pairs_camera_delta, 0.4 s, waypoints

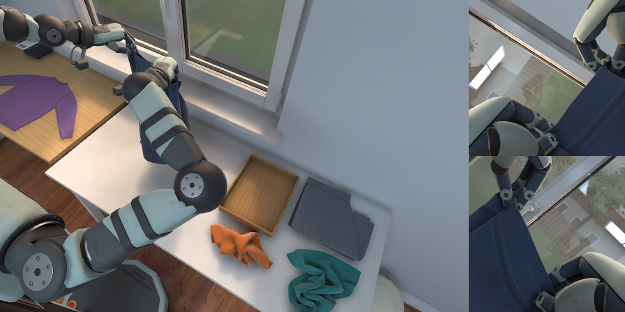R -191 -224 772, 0 11 99, 16 -98 11, 0, tips 15 43 100, 19 49 106, 7 47 105, -11 42 102. L -297 -298 777, 28 25 93, -77 63 6, 0, tips 16 -45 100, 19 -50 107, 3 -39 102, -11 -39 102. Base. Camera 1028, 7 -60 -80

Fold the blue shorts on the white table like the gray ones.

R: position x=+0 y=+0 z=-1 rotation rx=+0.1 ry=+0.0 rz=+0.0 thumb thumb_x=+4 thumb_y=+27 thumb_z=-21 index index_x=-3 index_y=-27 index_z=-15 middle middle_x=-3 middle_y=-13 middle_z=-7 ring ring_x=+0 ring_y=+0 ring_z=+0 | L: position x=-1 y=+0 z=-2 rotation rx=+0.1 ry=+0.0 rz=-0.1 grip=+1 thumb thumb_x=+4 thumb_y=-29 thumb_z=-23 index index_x=-3 index_y=+31 index_z=-16 middle middle_x=+1 middle_y=+6 middle_z=-4 ring ring_x=+0 ring_y=+0 ring_z=+0 | base forward=-119 left=+1 turn_left=-0.2
